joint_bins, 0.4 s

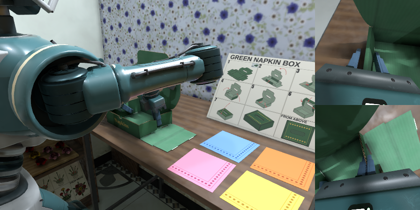R joints 96 23 -107 103 79 -76 99, 459 -62 27, 21 -6 -98, -29 -96 0, 2. L joints 79 40 -105 130 19 -87 92, 456 128 34, 76 4 -64, -6 -99 -12, 40. Torso joints 330. Base. Camera -130 -625 421, 67 64 -37, 69 -73 -1

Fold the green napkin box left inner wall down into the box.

128 128 128 129 128 128 129 0 136 132 141 130 164 128 116 1 128 128 128 128
